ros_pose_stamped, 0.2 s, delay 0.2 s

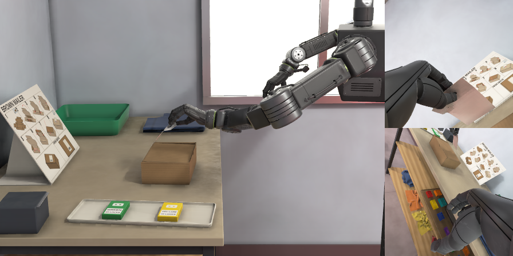R 369 -318 962, 4 4 -100, 71 71 5, 62, tips 12 2 105, 18 77 105, 4 77 105, -11 78 102, -23 77 91. L 648 220 983, 85 12 -51, -51 -7 -86, 0, tips 13 -36 104, 18 -44 105, 4 -45 105, -10 -43 102, -22 -42 92. Base. Camera 103 1936 1425, 26 -93 -25, -96 -26 -2
right_pose: {position: {x: 0.3686, y: -0.3183, z: 0.9619}, orientation: {x: 0.382, y: 0.924, z: 0.024, w: 0.010}}
right_gripper: {position: 0.0624}
right_thumb: {thumb_x: 0.0124, thumb_y: 0.0016, thumb_z: 0.1045}
right_index: {index_x: 0.0177, index_y: 0.0767, index_z: 0.1050}
right_middle: {middle_x: 0.0035, middle_y: 0.0766, middle_z: 0.1052}
right_ring: {ring_x: -0.0109, ring_y: 0.0775, ring_z: 0.1020}
right_little: {little_x: -0.0229, little_y: 0.0770, little_z: 0.0910}
left_pose: {position: {x: 0.6484, y: 0.2204, z: 0.9831}, orientation: {x: -0.656, y: 0.571, z: -0.323, w: 0.373}}
left_gripper: {position: 0.0000}
left_thumb: {thumb_x: 0.0126, thumb_y: -0.0358, thumb_z: 0.1038}
left_index: {index_x: 0.0176, index_y: -0.0440, index_z: 0.1053}
left_middle: {middle_x: 0.0035, middle_y: -0.0452, middle_z: 0.1050}
left_ring: {ring_x: -0.0100, ring_y: -0.0426, ring_z: 0.1017}
left_little: {little_x: -0.0225, little_y: -0.0416, little_z: 0.0918}
base: {forward: 0.0000, left: 0.0000, turn_left: 0.000}

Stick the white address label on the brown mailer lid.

right_pose: {position: {x: 0.3686, y: -0.3185, z: 0.9619}, orientation: {x: 0.382, y: 0.924, z: 0.023, w: 0.010}}
right_thumb: {thumb_x: 0.0120, thumb_y: 0.0019, thumb_z: 0.1045}
right_middle: {middle_x: 0.0037, middle_y: 0.0767, middle_z: 0.1053}
right_ring: {ring_x: -0.0109, ring_y: 0.0774, ring_z: 0.1020}
right_little: {little_x: -0.0231, little_y: 0.0781, little_z: 0.0903}
left_pose: {position: {x: 0.6401, y: 0.1907, z: 0.9808}, orientation: {x: -0.662, y: 0.559, z: -0.323, w: 0.381}}
left_thumb: {thumb_x: 0.0140, thumb_y: -0.0456, thumb_z: 0.0997}
left_index: {index_x: 0.0168, index_y: -0.0353, index_z: 0.1017}
left_middle: {middle_x: 0.0038, middle_y: -0.0420, middle_z: 0.1035}
left_ring: {ring_x: -0.0099, ring_y: -0.0418, ring_z: 0.1010}
base: {forward: -0.0001, left: 0.0000, turn_left: 0.000}
